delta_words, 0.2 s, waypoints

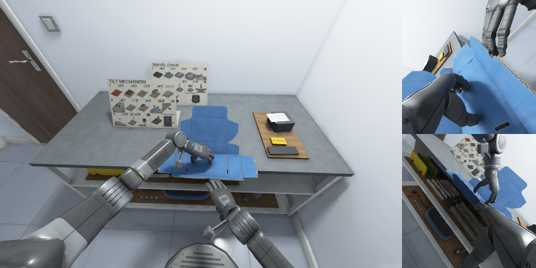R 61 677 243, -7 98 19, -35 -20 92, 96, tips 15 -36 106, 21 130 107, 4 131 108, -13 130 105, -30 122 87. L 2 662 447, 2 98 18, -100 1 2, 67, tips 15 -6 124, 20 -88 126, 4 -88 125, -12 -89 121, -27 -89 109. Base. Head 4 45. Camera 1440, 0 71 70, 100 0 0

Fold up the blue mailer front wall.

R right 4 up 18 away 52 tipaway 0t499500500i500499500m500500500r499502498l498504493 L left 2 down 9 near 2 tipleft 1 open 1t500500500i501499500m500500500r500500500l500498499 B500500500
